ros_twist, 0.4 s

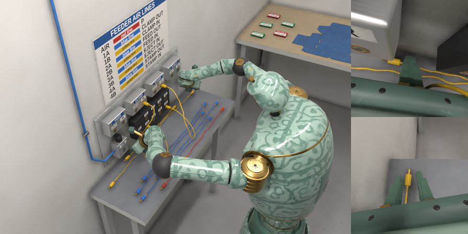R 681 -390 53, 14 -63 -76, -97 -24 1, 27. L 709 168 47, 69 0 -72, 1 -100 1, 0. Base. Camera -121 1106 1311, 40 -64 -66, -86 -51 -3

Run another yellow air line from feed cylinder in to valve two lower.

right_twist: {linear: {x: 0.019, y: -0.002, z: -0.053}, angular: {x: 0.00, y: 0.00, z: -0.08}}
right_gripper: {position: 0.027}
left_twist: {linear: {x: 0.000, y: 0.000, z: 0.000}, angular: {x: 0.00, y: 0.00, z: 0.00}}
left_gripper: {position: 0.000}
cmd_vel: {linear: {x: 0.000, y: 0.000}, angular: {z: 0.000}}
